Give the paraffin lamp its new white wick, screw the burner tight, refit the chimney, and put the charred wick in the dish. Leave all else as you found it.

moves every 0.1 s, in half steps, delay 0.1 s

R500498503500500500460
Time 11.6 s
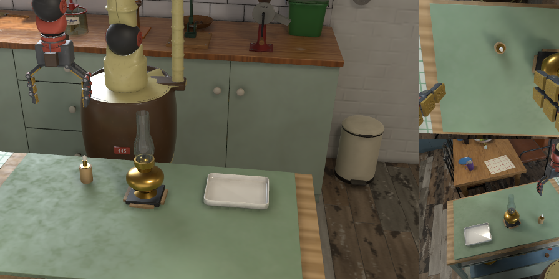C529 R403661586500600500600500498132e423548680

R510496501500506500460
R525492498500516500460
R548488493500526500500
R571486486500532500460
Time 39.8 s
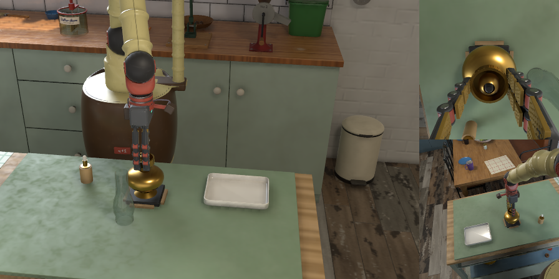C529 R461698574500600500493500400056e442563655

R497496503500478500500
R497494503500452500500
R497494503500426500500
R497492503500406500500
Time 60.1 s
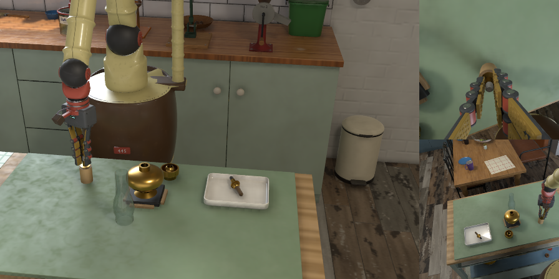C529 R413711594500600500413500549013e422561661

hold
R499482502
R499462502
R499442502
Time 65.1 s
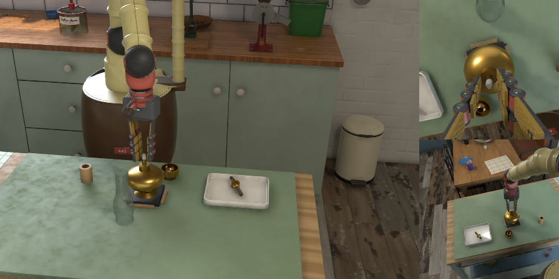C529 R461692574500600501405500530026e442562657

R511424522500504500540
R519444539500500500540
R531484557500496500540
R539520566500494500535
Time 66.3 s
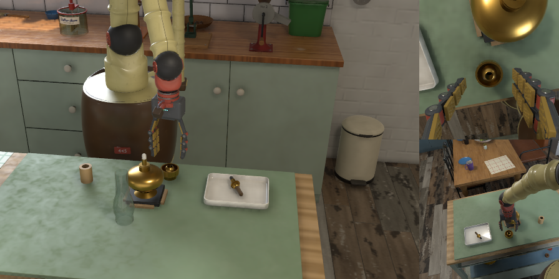C529 R477708601499600500404499526076e449560666

R499516504
R499502502498502499500
hold
R497496503
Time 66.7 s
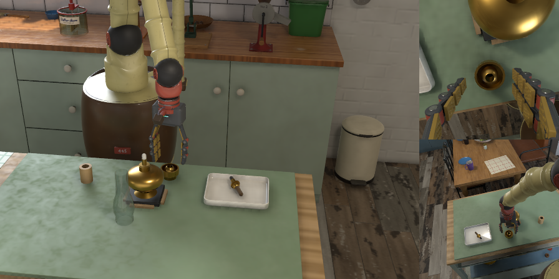C529 R478711601500600500404500528076e450562664

R497500503
R497510503
R496520502
R496536502
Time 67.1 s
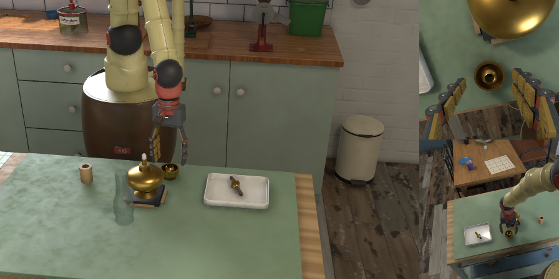C529 R478713601500600500404500528076e450563663

R499544502500500500470
R499538502
R499522502
R496508505
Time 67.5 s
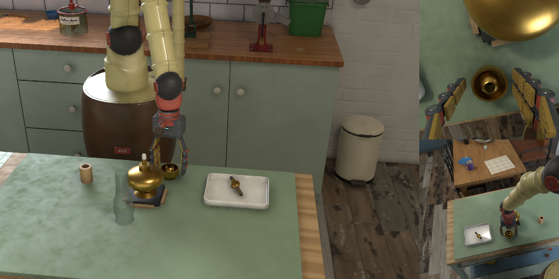C529 R478722601500600501404500528076e453567658

R497500503
hold
hold
hold
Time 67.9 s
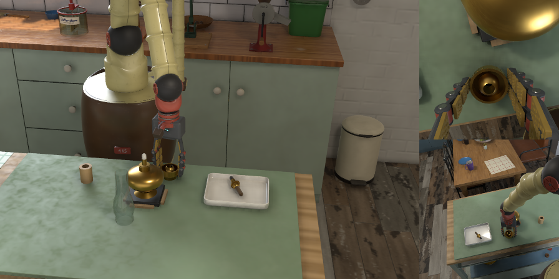C529 R477723601500600500404500528057e453568657

hold
R499482502500510500500
R499466502500520500500
R499450502498528499500
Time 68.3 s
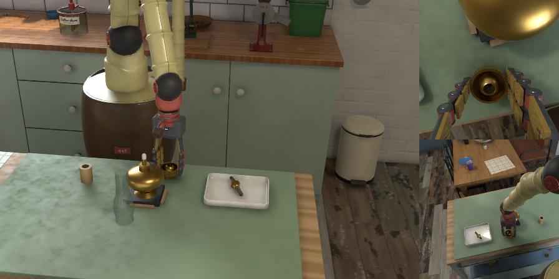C529 R478721601500600500405500533056e453568658

R496442505500532500500
R497446503500530500500
R499460502502524501500
R500480500502514501500
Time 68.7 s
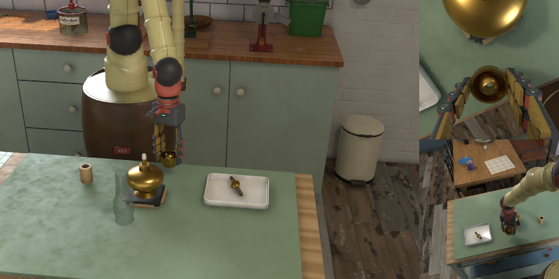C529 R477710601500600500415500552056e450562664

hold
hold
hold
R494478498498504499500
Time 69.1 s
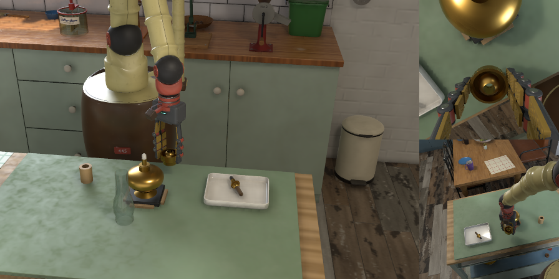C529 R478709601499600500417499556056e450561665

R489460488498508499500
R479438472500514500500
R471426457500520500500
R465420442500522500500
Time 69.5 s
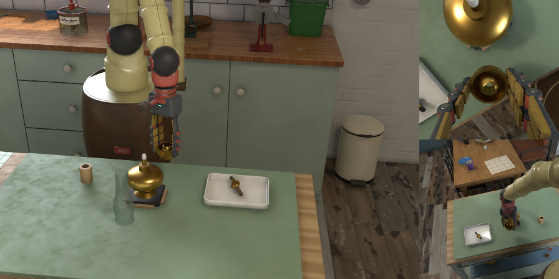C529 R474698595500600500423500564055e446558668

R460422436500522500500
R457428433500524500500
R457438433500524500500
R462466442499520502500
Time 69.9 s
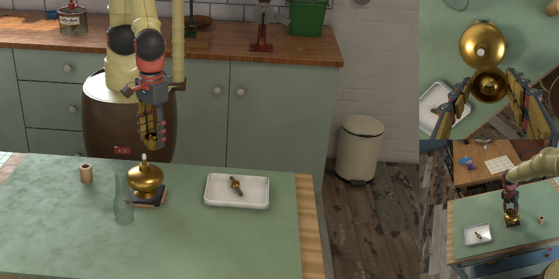C529 R466684583501600500434500575055e442556667

R470496454499518502500
R482534477499514502500
R492556494499512502500
R499554504499510502500
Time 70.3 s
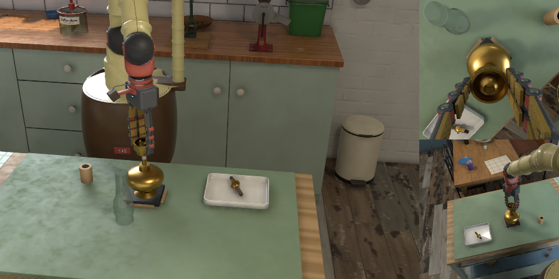C529 R461687574500600500443500582055e441559661

R499534504498502499500
R497514503498474499500
R496506505498448499500
R497500503500436500500
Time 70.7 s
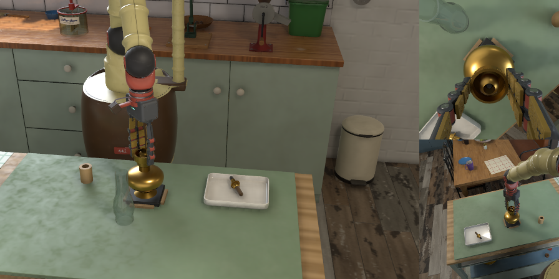C529 R461694574500600500435500576055e442562657

R499500502500434500500
R499498502500434500500
R497498503500434500500
R497498503500434500500
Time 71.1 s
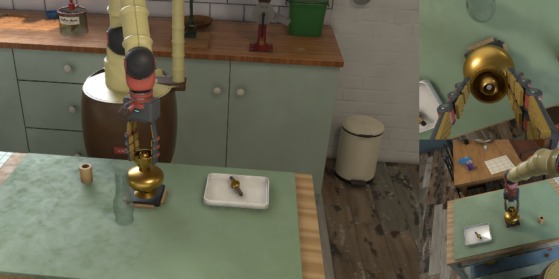C529 R461695574500600500405500530055e442562657

R499498502500438497500
R499496502500462497500
R496496502500486500500
hold
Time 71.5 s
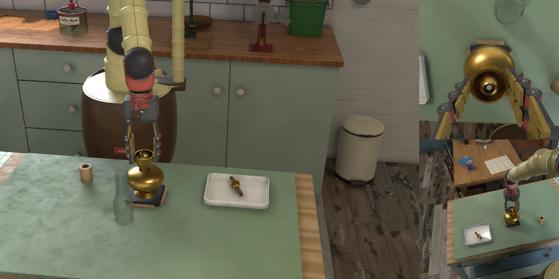C529 R461695574500600500400500501055e442562656

hold
hold
R500498503500524500500
R499500504500546500500
R497500503500554500500
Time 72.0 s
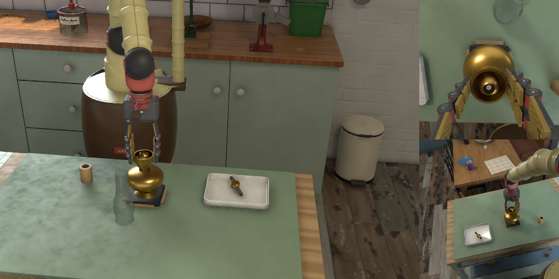C529 R461695574500600500400500508055e442562656

R497500503500556500500
R497502503500556500500
R497502503500556500500
R497500503500556500500
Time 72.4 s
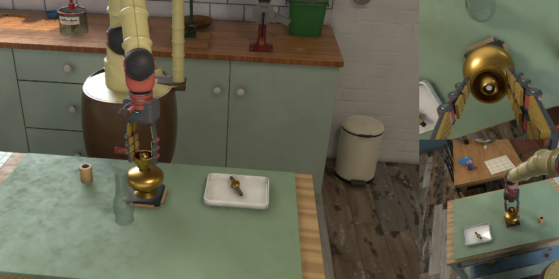C529 R461696574500600500414500552056e442563656

R497498503500552500500
R499498502500532500500
hold
R497496503
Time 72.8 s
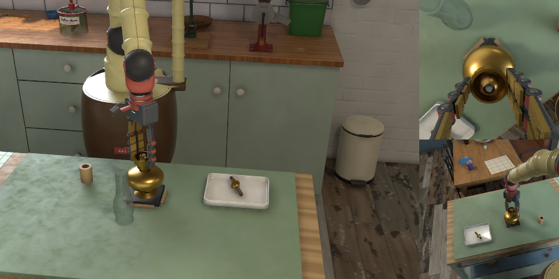C529 R461697574500600500434500575055e442563656

hold
R497496503500504500500
R499498502500522500500
R499498502500546500500
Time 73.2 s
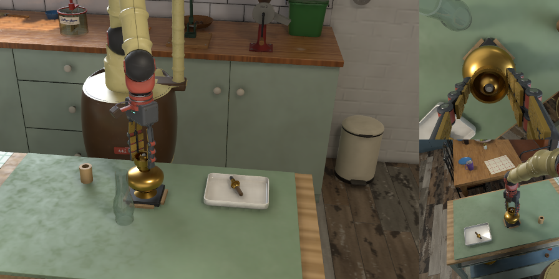C529 R461697574500600500436500577055e442563656

R499500502500576500500
R497500503500600500500
R497500503500610500500
R497502503500612500500
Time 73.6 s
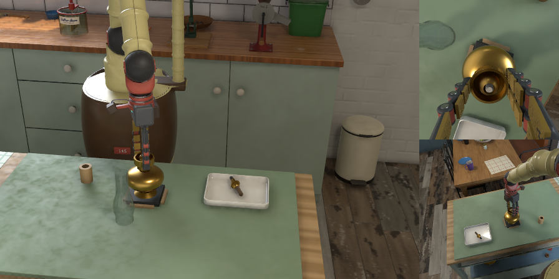C529 R461697574500600500482500598056e442563656

R499502502500610500500
R499502502500610500500
R499502502500612500500
R499502502502612501500
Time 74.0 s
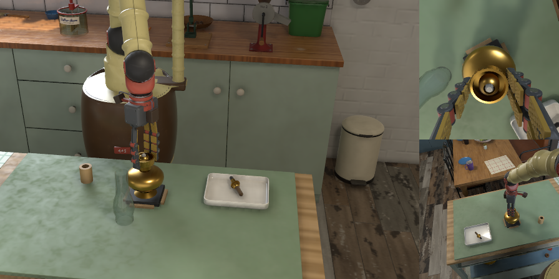C529 R461697574500600500568500573056e442563655

R499502502502610501500
R499502502500610500500
R499502502500612500500
R499502502500612500500
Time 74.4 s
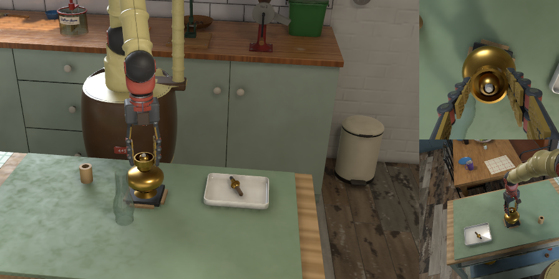C529 R461697574500600500600500509056e442563655

R497502503500612500500
R496502502502610501500
R496502502502610501500
R496502502502612501500
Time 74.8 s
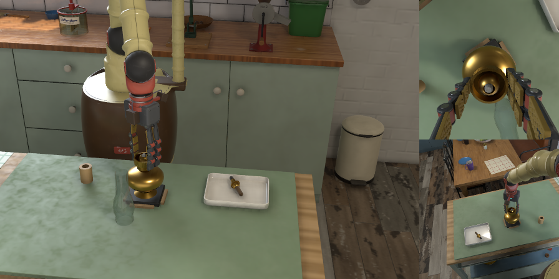C529 R461697574500600500566500425056e442563655

R497502503502612501500
R497502503502612501500
R497502503502610501500
R497502503502610501500
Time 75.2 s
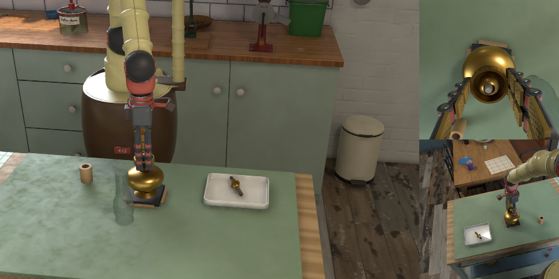C529 R461697574500600500489500401056e442563655

R497502503502612501500
R497502503503608500511
R497502503501588498500
R497502503501560498500
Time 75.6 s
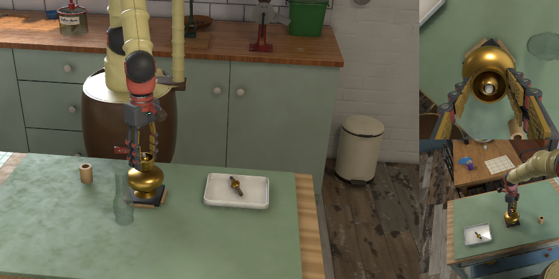C529 R461698574500600500421500439056e442563655

R497502503501512498500
R497500503500464500500
R497496503500426500500
R498496506500404500500
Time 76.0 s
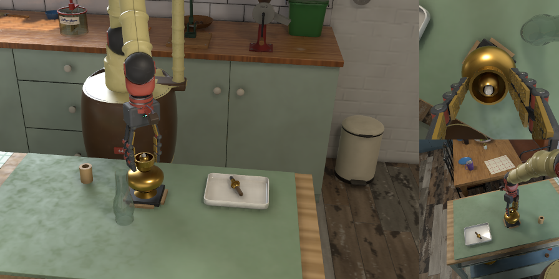C529 R461698574500600500418500443067e442564655

R497496503500394500500
R499496502500392500500
R499496502500392500500
R497498503501392498500
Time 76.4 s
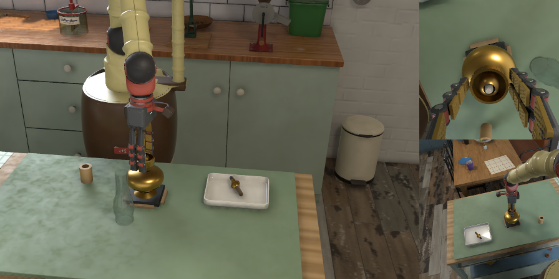C529 R461698574500600500480500402067e442564655

R497498503501392498500
R496496502498392499500
R499496502498392499500
R497496503500392500500
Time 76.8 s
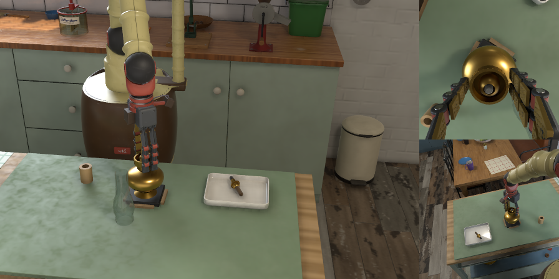C529 R461698574500600500565500424067e442564655

R499496502500392500500
R499496502500392500500
R497498503500392500500
R497498503500392500500
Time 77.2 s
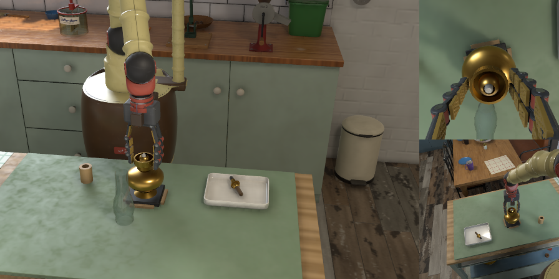C529 R461698574500600500599500485067e442564655

R499496502498392499500
R499496502498392499500
R497496503500392500500
R497496503500392500500
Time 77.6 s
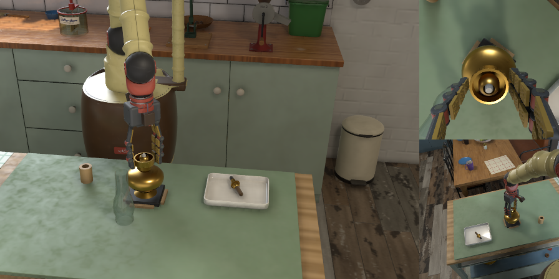C529 R461698574500600500579500561067e442564655

R499496502500392500500
R499498502500394500500
R499498502500394500500
R497496503498392499500
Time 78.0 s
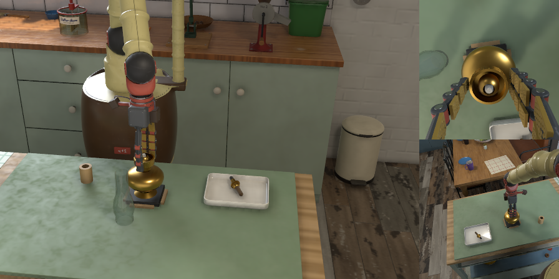C529 R461698574500600500500500600067e442564655

R497496503498392499500
R497496503500396500479
R499496502500414500500
R499496502500438500500
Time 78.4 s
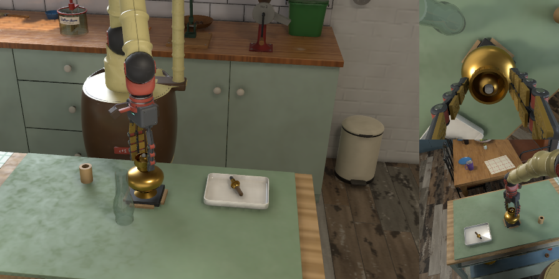C529 R461698574500600500436500577067e442564655

R499496502500468500500
hold
hold
hold
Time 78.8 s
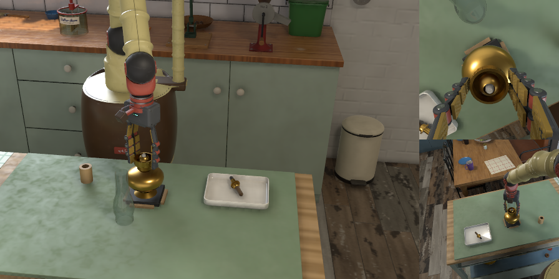C529 R461698574500600500416500555059e442564655

hold
hold
R497498503500522500500
R497498503500548500500
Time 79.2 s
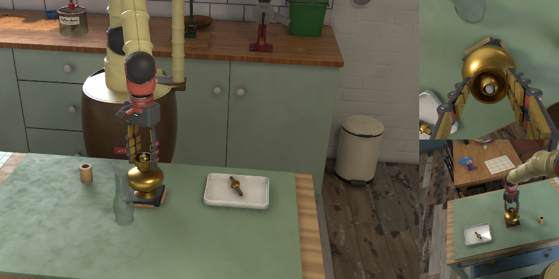C529 R461698574500600500417500555056e442564655

R497498503500576500500
R497498503500596500500
R497498503500606500500
R497498503500608500500
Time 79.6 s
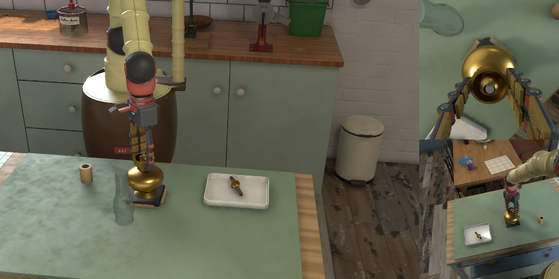C529 R461698574500600500456500590056e442564655

R497498503500608500500
R497498503500608500500
R497498503500608500500
R497498503500608500500
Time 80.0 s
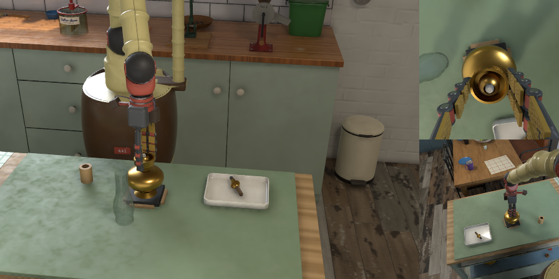C529 R461698574500600500534500594056e442564655

R497498503500608500500
R497498503500608500500
R497498503502608501500
R497498503502608501500
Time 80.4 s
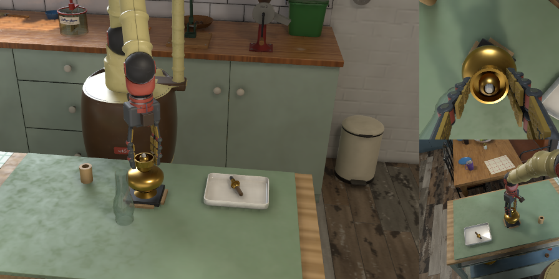C529 R461698574500600500592500540056e442564655

R499498504500608500500
R499498504500608500500
R499498504500608500500
R499498504500608500500
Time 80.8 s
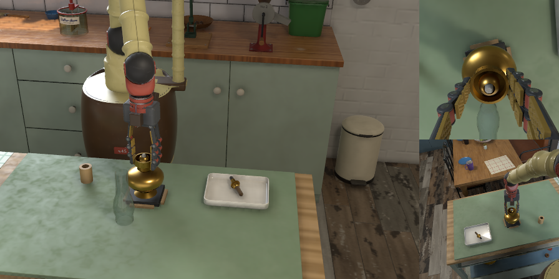C529 R461698574500600500592500461056e442564655

R497498503502608501500
R499498502502608501500
R499498502502608501500
R499498502502608501500
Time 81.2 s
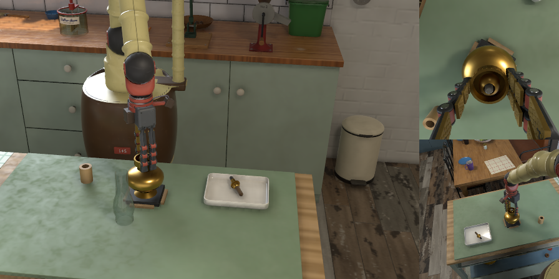C529 R461698574500600500535500406056e442564655

R499498502502608501500
R499498502502608501500
R499498502502608501500
R499498502501604498511
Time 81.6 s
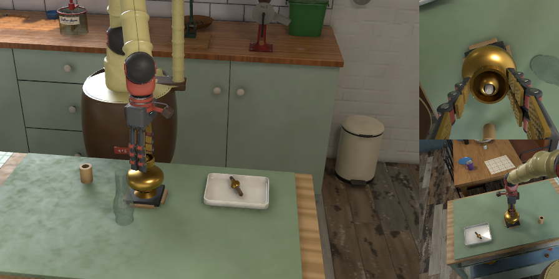C529 R461698574500600500457500410056e442564655

R499498502501584498500
R499498502501558498500
R499498502501512498500
R499498502501466498500
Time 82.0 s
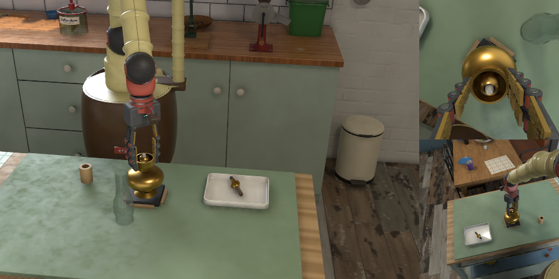C529 R461699574500600500412500452056e442564655

R497496503500426500500
R497494503500402500500
R497496503500392500500
R499496502500392500500
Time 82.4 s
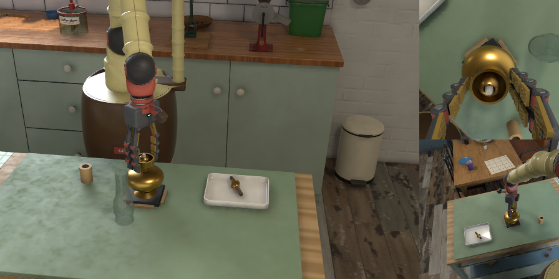C529 R461699574500600500443500418067e442564655

R499496502501392498500
R497496503501392498500
R496498502498392499500
R497498503498392499500
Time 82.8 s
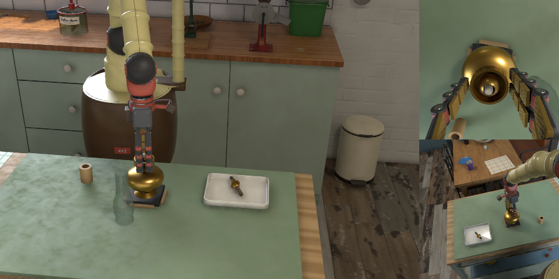C529 R461699574500600500530501405067e442564655

R497496503500392500500
R499496502500392500500
R499496502500392500500
R499496502500392500500
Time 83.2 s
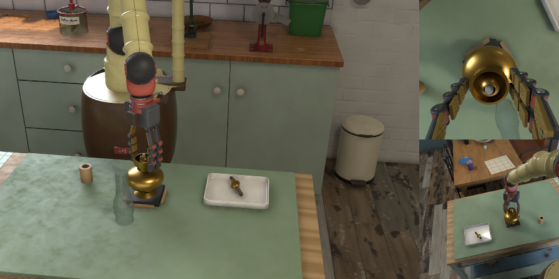C529 R461699574500600500590500456067e442564655

R497496503500392500500
R496496502500394500500
R497496503500394500500
R499498502501392498500
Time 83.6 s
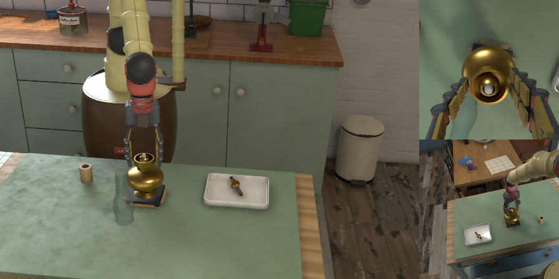C529 R461699574499600500597501525067e442564655

R499498502501392498500
R497496500498392499500
R499496502498392499500
R497496503500392500500
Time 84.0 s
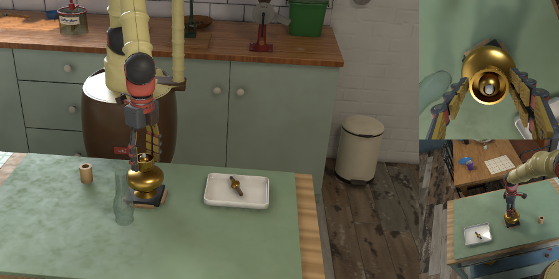C529 R461699574500600500548500587067e442564655

R497496503500392500500
R499496502498392499500
R499498502498392499500
R497498503500396500479
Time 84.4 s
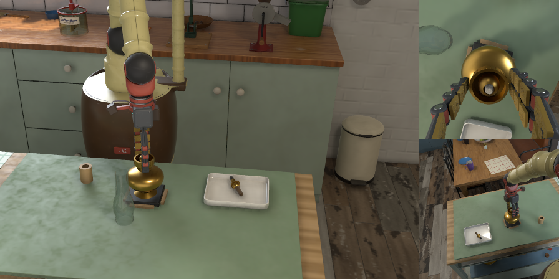C529 R461699574500600500470500595067e442564655

R497496503500416500500
R499496502500440500500
R499496502498466499500
hold
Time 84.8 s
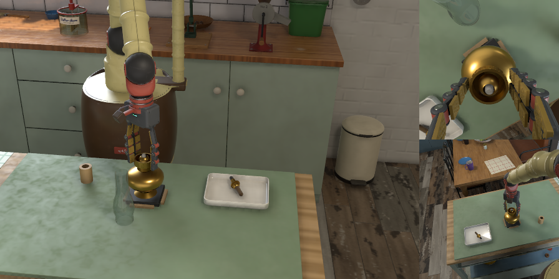C529 R461699574500600500419500559066e442564655

hold
hold
hold
hold
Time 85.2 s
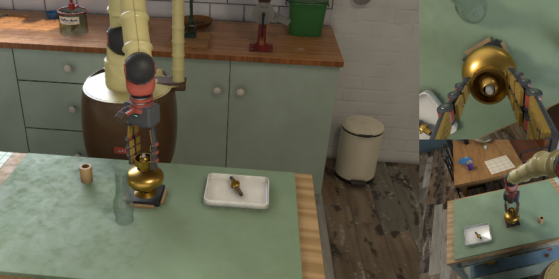C529 R461699574500600500416500555056e442564655

R497496503500524500500
R497496503500550500500
R497496503500576500500
R497496503500596500500
